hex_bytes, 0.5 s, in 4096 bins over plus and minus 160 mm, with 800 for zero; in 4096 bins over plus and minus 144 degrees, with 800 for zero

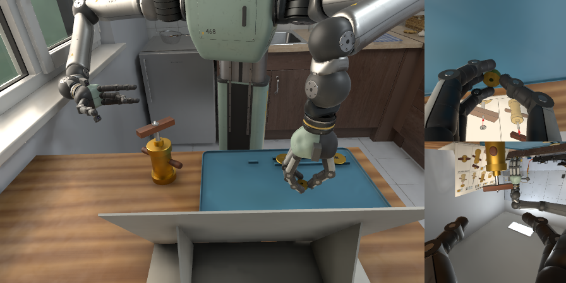R -315 334 714, 76 0 -64, 64 1 76, 80, tips 0 -50 145, 23 102 129, 0 48 147, -23 102 129. L 200 424 466, -2 100 1, 97 2 -24, 21, tips 0 15 143, 23 -9 144, 0 -24 148, -23 -7 143. Base. Camera 505, -2 55 84, 100 3 0

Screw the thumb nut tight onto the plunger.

8037FB7F78008008005DE80080080080080080080080080080080080089B2F45297FF8026BDF0C8008558168007C78078007C68158007CF807800800800
